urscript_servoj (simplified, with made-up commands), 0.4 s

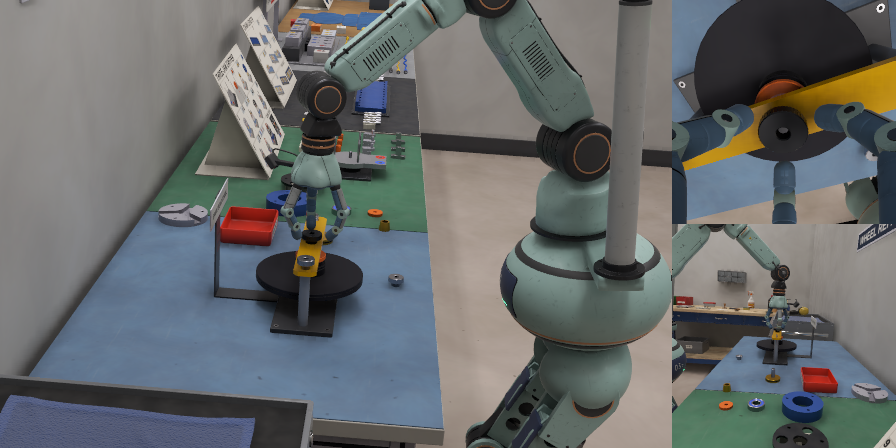R joints -22 26 97 -3 50 163, 472 190 1005, 1 0 -100, -76 -65 -1, 51, tips 0 -34 147, 29 17 147, -29 17 147. Torso joints 301. Base. Camera 353 1841 1648, 4 -93 -36, -100 -7 6
servoj([-0.3798, 0.4610, 1.6963, -0.0497, 0.8806, 2.8427])
rq_move(164)
set_thumb([0.000, -0.034, 0.147])
set_index([0.029, 0.017, 0.147])
set_middle([-0.029, 0.017, 0.147])
set_torso([0.301])
set_base([0.000, 0.000, 0.0000])

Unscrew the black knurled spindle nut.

servoj([-0.3789, 0.4735, 1.7035, -0.0504, 0.8597, 2.8428])
rq_move(195)
set_thumb([0.000, -0.023, 0.147])
set_index([0.021, 0.012, 0.147])
set_middle([-0.020, 0.012, 0.147])
